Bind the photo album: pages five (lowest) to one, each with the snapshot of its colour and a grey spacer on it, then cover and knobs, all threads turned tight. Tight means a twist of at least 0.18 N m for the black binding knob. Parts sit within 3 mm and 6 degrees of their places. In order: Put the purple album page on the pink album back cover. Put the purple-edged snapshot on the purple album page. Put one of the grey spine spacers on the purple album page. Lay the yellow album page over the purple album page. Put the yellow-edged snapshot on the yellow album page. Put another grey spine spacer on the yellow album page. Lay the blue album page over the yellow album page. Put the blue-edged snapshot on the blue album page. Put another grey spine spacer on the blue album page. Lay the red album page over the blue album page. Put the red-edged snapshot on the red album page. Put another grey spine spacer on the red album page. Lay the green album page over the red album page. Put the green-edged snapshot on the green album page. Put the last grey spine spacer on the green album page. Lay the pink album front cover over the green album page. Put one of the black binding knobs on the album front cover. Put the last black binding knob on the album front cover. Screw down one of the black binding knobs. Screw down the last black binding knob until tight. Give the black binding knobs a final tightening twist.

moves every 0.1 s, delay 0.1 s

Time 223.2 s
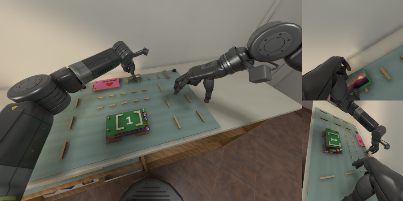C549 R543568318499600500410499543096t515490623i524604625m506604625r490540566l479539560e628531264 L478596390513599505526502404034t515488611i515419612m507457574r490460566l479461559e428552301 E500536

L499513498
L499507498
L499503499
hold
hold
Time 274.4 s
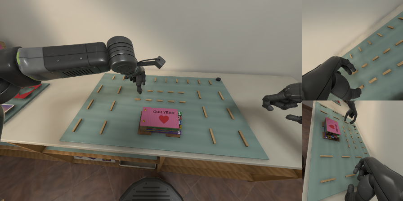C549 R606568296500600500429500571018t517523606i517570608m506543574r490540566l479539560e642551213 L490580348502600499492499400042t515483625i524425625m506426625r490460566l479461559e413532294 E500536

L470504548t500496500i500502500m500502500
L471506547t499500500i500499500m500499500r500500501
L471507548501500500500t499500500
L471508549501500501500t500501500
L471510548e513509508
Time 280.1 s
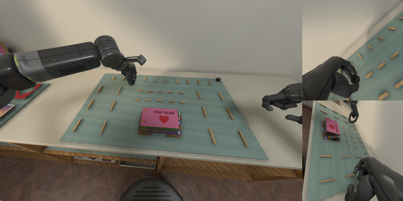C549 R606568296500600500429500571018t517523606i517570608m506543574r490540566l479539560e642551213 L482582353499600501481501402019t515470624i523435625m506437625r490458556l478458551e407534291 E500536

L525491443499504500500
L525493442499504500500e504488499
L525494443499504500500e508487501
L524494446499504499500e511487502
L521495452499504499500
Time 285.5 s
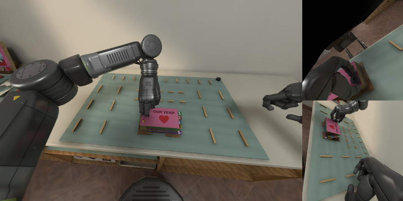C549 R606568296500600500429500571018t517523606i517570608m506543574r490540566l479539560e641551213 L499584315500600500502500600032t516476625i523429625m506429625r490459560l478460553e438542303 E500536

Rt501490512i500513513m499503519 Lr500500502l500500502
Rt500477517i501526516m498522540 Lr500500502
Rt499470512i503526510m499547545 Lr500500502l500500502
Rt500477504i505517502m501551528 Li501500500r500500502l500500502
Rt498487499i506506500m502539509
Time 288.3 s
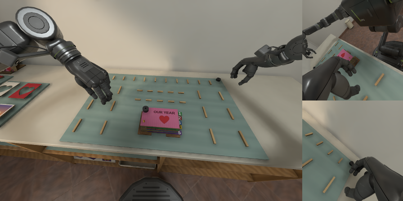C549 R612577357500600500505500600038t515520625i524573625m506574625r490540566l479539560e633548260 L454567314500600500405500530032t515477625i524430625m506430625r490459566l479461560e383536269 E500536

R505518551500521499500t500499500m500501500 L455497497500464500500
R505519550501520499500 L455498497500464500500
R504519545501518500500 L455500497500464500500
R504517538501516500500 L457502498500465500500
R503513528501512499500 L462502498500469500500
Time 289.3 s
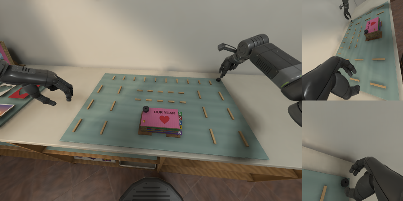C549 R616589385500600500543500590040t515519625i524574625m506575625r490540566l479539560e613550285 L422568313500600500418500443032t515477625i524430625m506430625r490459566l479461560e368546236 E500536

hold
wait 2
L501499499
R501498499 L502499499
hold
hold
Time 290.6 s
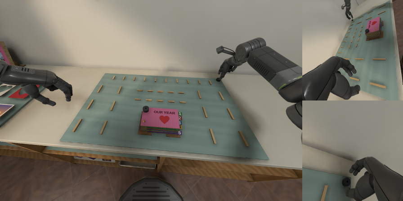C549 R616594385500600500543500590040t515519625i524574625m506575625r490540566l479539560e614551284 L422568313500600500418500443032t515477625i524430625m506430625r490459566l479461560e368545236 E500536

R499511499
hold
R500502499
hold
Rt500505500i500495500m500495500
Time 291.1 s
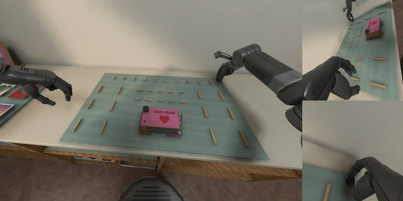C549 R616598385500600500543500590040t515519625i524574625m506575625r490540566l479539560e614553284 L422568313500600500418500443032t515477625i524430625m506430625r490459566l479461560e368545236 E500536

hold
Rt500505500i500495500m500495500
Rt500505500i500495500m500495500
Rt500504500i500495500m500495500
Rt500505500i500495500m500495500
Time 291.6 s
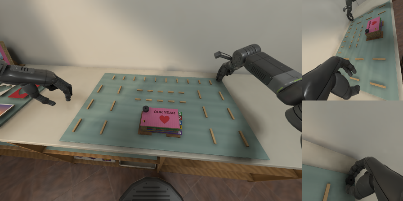C549 R616598385500600500543500590025t515527625i524566625m506566625r490540566l479539560e614553284 L422568313500600500418500443032t515477625i524430625m506430625r490459566l479461560e368545236 E500536

Rt500505500i500495500m500495500
Rt499500500i500495500m501500500
Rt500504499i500499499m500498499r500500499
Rt501511497i499497499m500496498r500500498l500500498
Rt502515496i499496499m499494498r500500497l500500497
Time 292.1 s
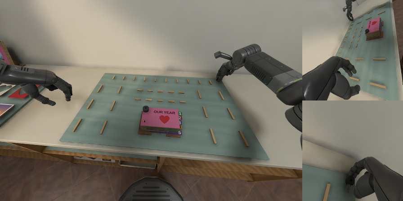C549 R616598385500600500543500590021t515528625i524563625m506565625r490540565l479539559e614553284 L422568313500600500418500443032t515477625i524430625m506430625r490459566l479461560e368545236 E500536

Ri499495498r500500497
Ri499493498m500493498r500500497l501500497
Rr500500497
Rt501513496i499493498m500493497r500500497l501501498
Rr500500497l500500498
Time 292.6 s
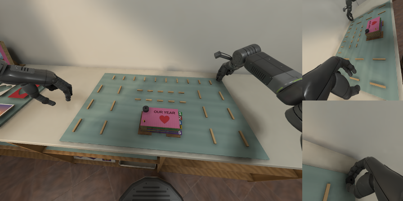C549 R616598385500600500543500590019t515529624i524563625m506564625r490540560l479540555e614553284 L422568313500600500418500443032t515477625i524430625m506430625r490459566l479461560e368545236 E500536

Rt502514496m499492497l500500498
R500498499i499493498r500501497l500500498
R500495499t502515496l500501498
R500491498501499500500
R498488497501498500500
R494487494500496500500r499501499l500501499
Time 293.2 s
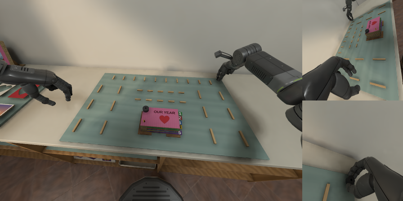C549 R616597385500600500543500591019t516529624i524563625m506564625r490541557l479540552e614552284 L422568313500600500418500443032t515477625i524430625m506430625r490459566l479461560e368545236 E500536

R485488488500491500500
R476489481500485500500
R465489473500479500500r500502499
R458487468500475500500
R453487465500472500500e517497481
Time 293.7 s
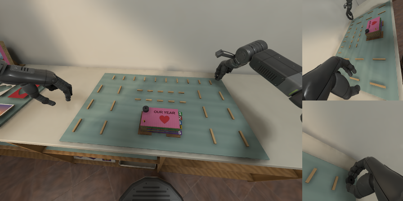C549 R605591377500600500521499598019t516529624i524563625m506564625r490543556l478542551e622551276 L422568313500600500418500443032t515477625i524430625m506430625r490459566l479461560e368545236 E500536

R452487464500470500500e514496483
R451487464499470500500
R451487464499470501500 L500500499
R451488464499470501500
R451489464500470501500
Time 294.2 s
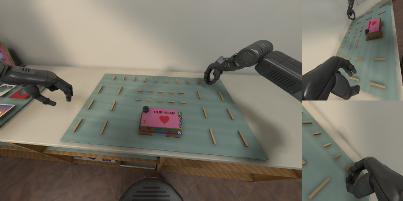C549 R582586361501600500473500596019t516529624i524563625m506564625r490543556l478542551e627551270 L422568313500600500418500443032t515477625i524430625m506430625r490459566l479461560e368546237 E500536

R451489464500470500500
R450490464499470500500e498498503
R450491464499470500500e495497507
R451492464499470501500e493498509
R451493463500470501500
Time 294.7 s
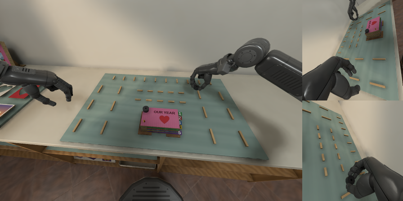C549 R561582346501600501435500576019t516529624i524563625m506564625r490543556l478542551e626550271 L422568313500600500418500443032t515477625i524430625m506430625r490459566l479461560e368546236 E500536

R450493463500470501500
R450494463500470500500
R451494464499470500500
R451494463499470500500e477499524
R452494464499471500500e474498525
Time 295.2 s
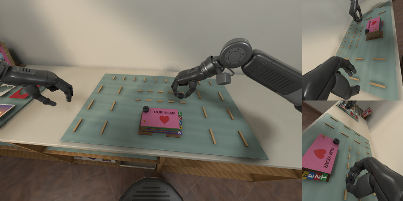C549 R534579328501600501405500530019t516529624i524563625m506564625r490543556l478542551e618551281 L422569313500600500418500443032t515477625i524430625m506430625r490459566l479461560e369546237 E500536

R451494464500470500500e470498526
R451493464500470501500e465499527
R452494464500471501500
R455496465499473500500
R461500470500476500500
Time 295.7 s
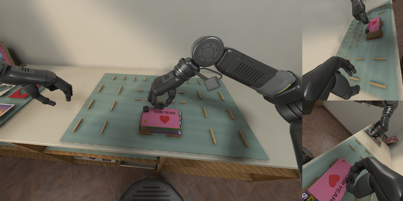C549 R513576312500600501401500486019t516529624i524563625m506564625r490543556l478542551e605550291 L422568313500600500418500443032t515477625i524430625m506430625r490459566l479461560e369545236 E500536

R469504476500480500500
R480508484500487501500t500514496i498492498m501493498
R490509491500493501500
R498507496
R500503498
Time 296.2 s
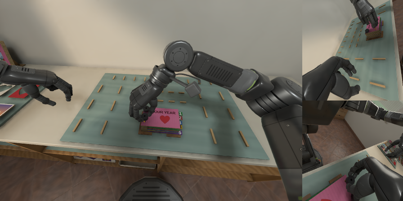C549 R499579302500600501409500458019t514529624i524563625m507564626r490543556l478542551e592553298 L422568313500600500418500443032t515477625i524430625m506430625r490459566l479461560e369545236 E500536

hold
hold
Rt503514496
hold
R501501499498500500500
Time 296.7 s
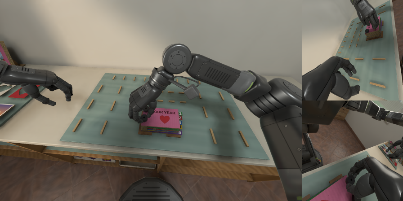C549 R499580302500600501409500458019t515529624i524563626m507564626r490543556l478542551e592553298 L422568313500600500418500443032t515477625i524430625m506430625r490459566l479461560e369545236 E500536

R502503499497500500500
R502504499
R501503499
R501502499
R501503499
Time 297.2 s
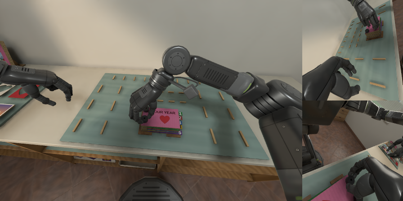C549 R499582302500600498409499458019t516529624i524563626m507564626r490543556l478542551e592554298 L422568313500600500418500443032t515477625i524430625m506430625r490459566l479461560e369545236 E500536

R501504499
R501505499
R501503499
hold
hold
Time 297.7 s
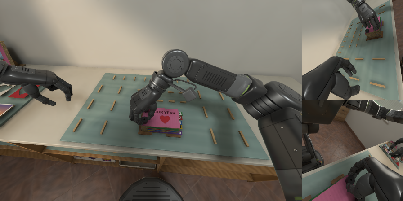C549 R499583302500600498409499458019t516529624i524563626m507564626r490543556l478542551e592555298 L422568313500600500418500443032t515477625i524430625m506430625r490459566l479461560e369545236 E500536

R501500499500513500500e509493496
R501500499500526500500t501513497i499493498m499493497
R502500499501540500500
R502500499501546500500
R502500499501550500500t502512497
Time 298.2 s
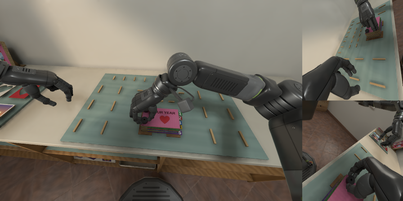C549 R499584302499600499400499501019t515530624i524563626m506564625r490543556l478542551e599550295 L422569313500600500418500443032t515477625i524430625m506430625r490459566l479461560e369546237 E500536

R502500499500552500500
R502500500500552500500e491483503
R502500499500554499500t502511497
R502500499501555499500
R501500499501558499500
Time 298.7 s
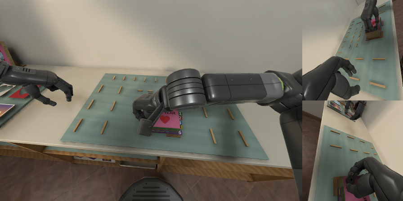C549 R499584302499600499436500577019t516530624i524563626m506564625r490543556l478542551e594541296 L422568313500600500418500443032t515477625i524430625m506430625r490459566l479461560e369545237 E500536

R501500499501561499500
R501500499500562499500e436464509
R501500499500562499500e437443497
R502500499500562498500e437434486 Le500501500
R502500499500561498500e443455486
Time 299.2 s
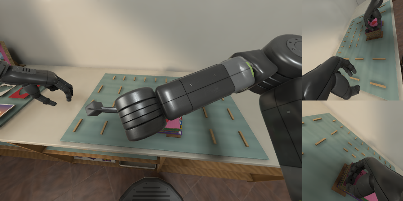C549 R499584302499600500530500595019t516529624i524563625m506563625r490543556l478542551e567521298 L422568313500600500418500443032t515477625i524430625m506430625r490459566l479461560e369546237 E500536

R502500499500552499500
R502500499500540500500t501509498i499495499m500496499
R502500499500524500500t500503500i500498500m500499500
Rt500499500i500501500m500501500
Ri500502500m500502500
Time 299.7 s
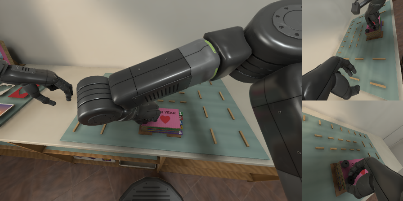C549 R499583302500600500577500563021t515527625i524563626m506564625r490543556l478542551e554517296 L423568313500600500418500443032t515477625i524430625m506430625r490459566l479461560e369545237 E500536

Rt500499500i500503500m500502500
Rt500499500i500503500m500503500
Rt500496500i500506500m500505500r500499501l500499501
Rt500496499r500499502
Rt500498500r500498506l501498505
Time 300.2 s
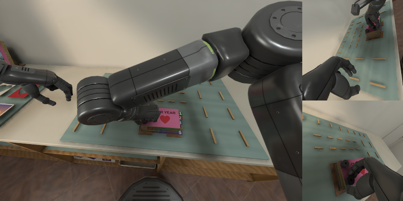C549 R499584301500600500577500564031t515523625i524570626m506569625r490542557l478541552e554517296 L422568313500600500418500443032t515477625i524430625m506430625r490459566l479461560e369546237 E500536

Rm500501500r500499504l501499504
R501495499r500499506
R501490499r500499505l500500502
R503483499500499500500e503487494
R505479499500497500500r500500502l500500502e507475488
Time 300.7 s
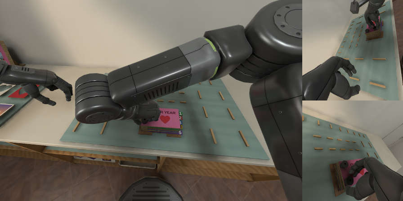C549 R499581301500600500577500564033t515523625i524571626m506570625r490540565l478539557e555516295 L422568313500600500418500443032t515477625i524430625m506430625r490459566l479461560e369546237 E500536

R513481499500493500500e514471485
R522487498500488500500l501500502e525473485
R526493498500486500500e529478486
R525496499500486501500e529480485
R519498499500489500500l500500501e522487489
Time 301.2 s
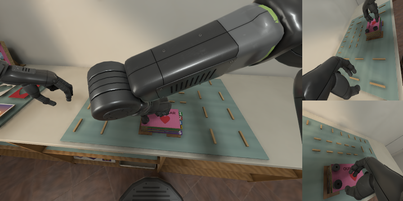C549 R507575301500600500566500575033t515523625i524571626m506570625r490540566l479539559e563505290 L422568313500600500418500443032t515477625i524430625m506430625r490459566l479461560e369546237 E500536

R514499499500492500500e516493493
R508499498e508499498
hold
R501499499
hold
hold
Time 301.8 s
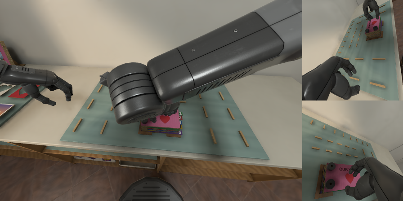C549 R511575301500600500559500581033t515523625i524571626m506570625r490540566l479539560e571502287 L422568313500600500418500443032t515477625i524430625m506430625r490459566l479461560e369546237 E500536

hold
hold
R502500499
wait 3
B497500497
B487501487
B474502473
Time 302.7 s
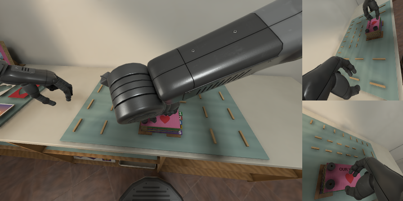C549 R512576301500600500559500581033t515523625i524571626m506570625r490540566l479539560e571502285 L422568313500600500418500443032t515477625i524430625m506430625r490459566l479461560e369546236 E500536

B467502466
B472502472
B485501486
hold
hold
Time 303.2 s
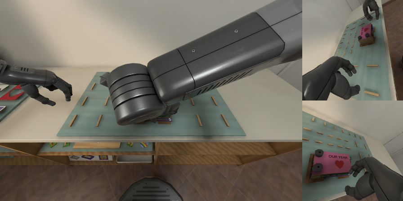C548 R512575302500600501559499581033t515523625i524571626m506570625r490540566l479539560e570502289 L422567314500600501418500443032t515477625i524430625m506430625r490459566l479461560e369546239 E500536

hold
hold
hold
hold
hold
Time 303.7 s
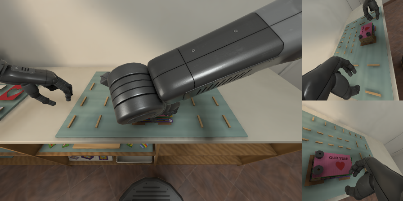C549 R512575301500600500559500581033t515523625i524571626m506570625r490540566l479539560e571502287 L422568313500600500418500443032t515477625i524430625m506430625r490459566l479461560e369546237 E500536

hold
hold
hold
Rt500501500i500501500
Rt518507500i501514500m500507502r500500502
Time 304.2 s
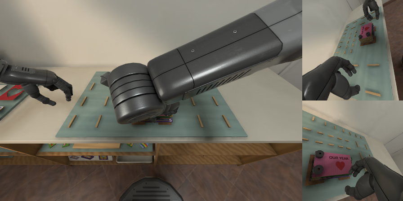C549 R512575301500600500559500581033t515523625i524571626m506570625r490540566l479539560e571502287 L422568313500600500418500443032t515477625i524430625m506430625r490459566l479461560e369546237 E500536

Rt541527491i502536496m500530504r499501521l501497506
Rt549547475i502554485m499553497r495531550l496509532
Rt531559460i501554473m498562483r493584542l486546543
Rt500555458i500532479m498545479r493599506l480581517
Rt486536472m499523484r497564484l485571492
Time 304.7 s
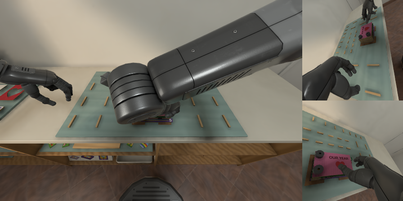C549 R512575301500600500559500581041t572578593i526634606m505634618r484598622l469566603e571502287 L422568313500600500418500443032t515477625i524430625m506430625r490459566l479461560e369546237 E500536

Rt496512488i500502498l492533485
Rt499498502i496488511m500492506r501500500l498506495
Rt498483512i491458525m499453519r501475514l501491507
Rt486471514i491428524m500411499r504425508l509454514
Rt474461506i496430511m502414460r507409470l517426491
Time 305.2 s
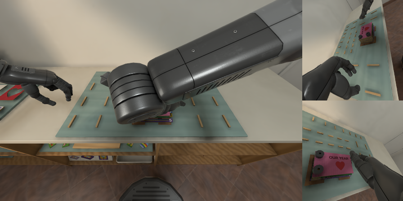C549 R512575301500600500559500581007t558591585i519612621m504614625r483620615l459612596e571502287 L422568313500600500418500443032t515477625i524430625m506430625r490459566l479461560e369546237 E500536

Rt468461494i500451499m503450453r506438450l516438465
Rt477472494i501479497m502487472r503479462l517473461
Rt489486497i500494499m500498492l505495477
Rt495496498m500500495r500499494l500500492
R501499500500499500500t499498499i500497499m500500496r500500495l500500496 L502498499500499500500t500501500i500499500m500499500
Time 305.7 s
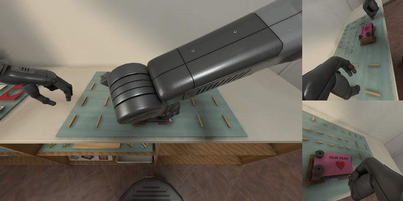C549 R512575301500600500559500581000t524546583i517552626m506543578r490540571l478539562e571502287 L422568313500600500418500443032t515477625i524430625m506430625r490459566l479461560e369546237 E500536

R501499500501495500500t497498497m500500497r500501496 L507498499500495500500
R502498502501490499500i500497499 L515496499500490500500
R503497503503483499500 L526495499500483500500
R504496505504477499500 L534494499501477500500
R505496507505471499500 L543495499501470500500
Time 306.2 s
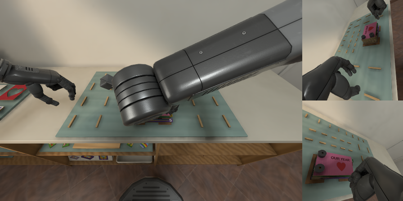C549 R512575302501600502545497589000t521544580i517548625m506543574r490540566l478539560e576503286 L429567313500600499428500431033t515477625i524429625m506429625r490459566l479461560e370544238 E500536

R506496509505466498500 L549496499500465500500
R506498509506464499500e543511493 L553498499500463500500
R506499509506463500500e548516491 L553501499500461500500e524467551
R506500509506463501500e551522489 L553503499500461500500e534461558
R506500509506463502500e554529487 L553506499500461499500e547458564
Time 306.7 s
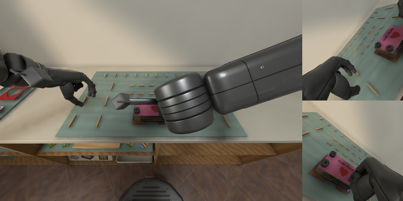C549 R514574307500599511496489599000t521544580i517548624m506543574r490540566l478539560e591507284 L449567313499600500471500404034t515477625i524429625m506429625r490459566l479461560e375536253 E500536

R507502509506463503500e553532483 L553509499501461499500e560461566
R507503509505463503500 L552511499501461500500e571464563
R507505510505462503500 L553514499500461500500e581467557
R507505510504463504500 L551514499500464500500e583467542
R506505509503468505500 L541512499500470500500e572470524
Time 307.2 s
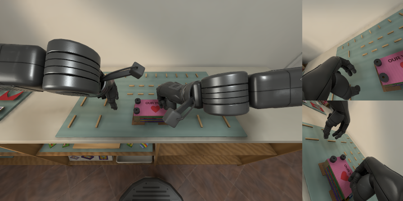C549 R516576312488598516440480577000t521544580i517548624m506543574r490540566l478539560e614521276 L474572313500600500534500406034t515477625i524429625m506429625r490459566l479461560e404518282 E500536

R504503508503472505500e515511488 L531509498501477500500e558474511
R503503508503474504500e510513495 L523507498500482499500e544482505
R502503509503475504500e508526502 L516507499500488499500e531487502
R503505509502475504500e507544508 L510508500500492499500e521494502
R504505508501474504500e502551512 L505509500500495500500e513498502
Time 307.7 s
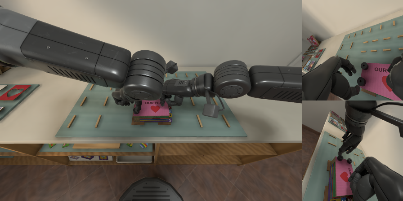C549 R518578317474596511412471537000t521544580i517548624m506543574r490540566l478539560e623535272 L489577312500600500568500426034t515477625i524429625m506429625r490459566l479461560e432506289 E500536

R504504507501473504500e497546513 L502510499e507502503
R503505506501476504500 L500511499e504506505
R501506504501482503500 L499511499e502505504
R499508502501489502500 L499509499
R499509500 L499505498
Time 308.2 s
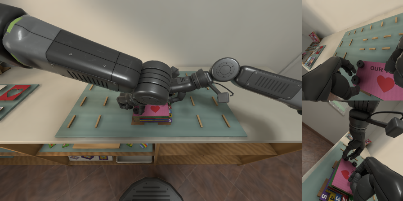C549 R519581319466594501406466503000t521544580i517548624m506543574r490540566l478539560e621550277 L490583312499600500570500429034t515477625i524429625m506429625r490459566l479461560e435507290 E500536

R500508499500498500500
R499507499
R499507499
R499506499
R499505499
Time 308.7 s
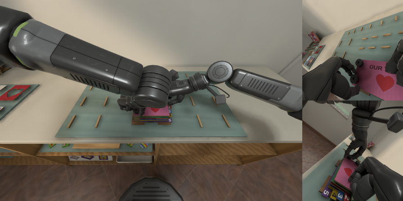C549 R519585320465594500406465500000t521544580i517548624m506543574r490540566l478539560e621552277 L490584312499600500570500429034t515477625i524429625m506429625r490459566l479461560e435508290 E500536

Ri500499500
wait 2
R499504499
Ri500501500
L498499500
hold
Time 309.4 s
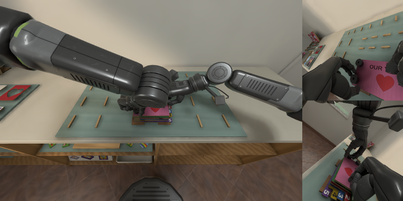C549 R519586320465594500406465500000t521544580i517547624m506543574r490540566l478539560e621552277 L490584312499600500570500429034t515477625i524429625m506429625r490459566l479461560e435508291 E500536

Ri500501500
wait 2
Lt500494500i500504500m500504500
L498499500500500499500i500505500m500505500
Lt500494500i500505500m500505500
L499499499500503500500t500494500i500505500m500505500
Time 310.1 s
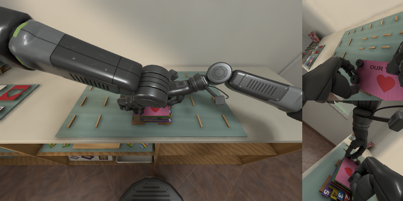C549 R519586320465594500406465500000t521544580i518547624m506543574r490540566l478539560e621552277 L490584313500600500570500429026t515473625i524432625m506432625r490459566l479461560e435508291 E500536

L499499499500513500500t500499499i500505500m500505500
L499499500500527500500t500500499i500505500m500505500
Ri499502501 L499500500500544499500t500494498i499501499m500501499
L499500499500556500500t500488498i499502499m500502499r500500498l500500498e447511487
Ri499504501 L499499499500562500500t500484496i499503498m500503498r500500497
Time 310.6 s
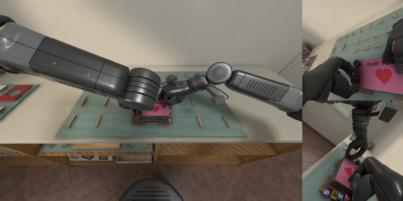C549 R519586320465594500406465500000t521544580i517547624m506543574r490540566l478539560e621552277 L490584313500600500544500410021t516473624i524437626m506437626r490459566l479461560e426509289 E500536

L499499499500563500500i499505499m500505498r500500497l500500497e438522478
L499500500500558499500t499487497r500500497e446522477
Ri499504501 L499499500501553499500r500500497l501499498e458517478
L500499500501548499500i499506498r500500497l501499498
L500499500500545500500
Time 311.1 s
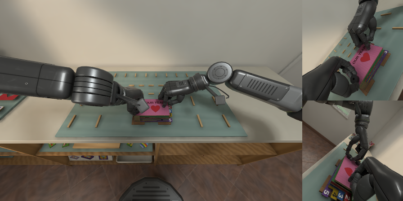C549 R520585320465594500406465500000t521544580i517547624m506543574r490540566l478539560e621552277 L490584313499600500451500413019t516470625i524436626m506436625r490459562l479460556e401517280 E500536

Ri499505501 L500499501500542500500r500500497l500500498
L500499500500542500500e492517501
L500499500500543499500r500499497l500500498
Ri499506501 L500499500500544500500
L500500500500547500500
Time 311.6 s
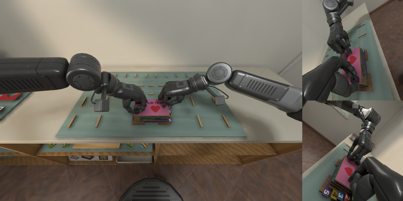C549 R520586320465594500406465500000t521544580i517547624m506543574r490540566l478539560e621552277 L490584313500600500403500474019t515470625i524436625m506436625r490459558l479460552e395530280 E500536

L500500500500554500500r499499499l500499499e520525525
Ri499507501 L500500500500560500500
L500499499500563500500e540516532
Ri498508502 L501499499500564500500
L501499499500565500500e552506529
